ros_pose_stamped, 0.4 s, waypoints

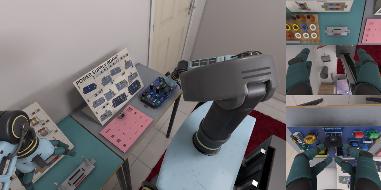R 410 -450 78, 41 -1 -91, 0 100 -1, 38, tips 19 -27 131, 19 27 131, -19 10 126, -19 -10 127. L 383 281 319, 0 0 -100, 0 -100 0, 112, tips 19 66 131, 19 -66 131, -19 -66 131, -19 66 131. Base. Camera 70 247 814, 41 -55 -73, -79 -61 2
right_pose: {position: {x: 0.4097, y: -0.4501, z: 0.0781}, orientation: {x: -0.002, y: 0.977, z: -0.005, w: 0.212}}
right_gripper: {position: 0.0384}
right_thumb: {thumb_x: 0.0185, thumb_y: -0.0273, thumb_z: 0.1307}
right_index: {index_x: 0.0186, index_y: 0.0274, index_z: 0.1308}
right_middle: {middle_x: -0.0186, middle_y: 0.0105, middle_z: 0.1264}
right_ring: {ring_x: -0.0186, ring_y: -0.0104, ring_z: 0.1269}
left_pose: {position: {x: 0.3834, y: 0.2809, z: 0.3191}, orientation: {x: 1.000, y: 0.000, z: -0.001, w: 0.000}}
left_gripper: {position: 0.1117}
left_thumb: {thumb_x: 0.0186, thumb_y: 0.0661, thumb_z: 0.1310}
left_index: {index_x: 0.0186, index_y: -0.0661, index_z: 0.1310}
left_middle: {middle_x: -0.0186, middle_y: -0.0661, middle_z: 0.1310}
left_ring: {ring_x: -0.0186, ring_y: 0.0661, ring_z: 0.1310}
base: {forward: 0.0000, left: 0.0000, turn_left: 0.000}

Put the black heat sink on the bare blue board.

right_pose: {position: {x: 0.4099, y: -0.4487, z: 0.0757}, orientation: {x: -0.002, y: 0.977, z: -0.005, w: 0.212}}
right_gripper: {position: 0.0241}
right_thumb: {thumb_x: 0.0185, thumb_y: -0.0159, thumb_z: 0.1278}
right_index: {index_x: 0.0186, index_y: 0.0096, index_z: 0.1259}
right_middle: {middle_x: -0.0186, middle_y: 0.0103, middle_z: 0.1263}
right_ring: {ring_x: -0.0186, ring_y: -0.0104, ring_z: 0.1271}
left_pose: {position: {x: 0.3835, y: 0.2817, z: 0.3189}, orientation: {x: 1.000, y: 0.000, z: 0.000, w: 0.000}}
base: {forward: 0.0003, left: -0.0005, turn_left: -0.001}
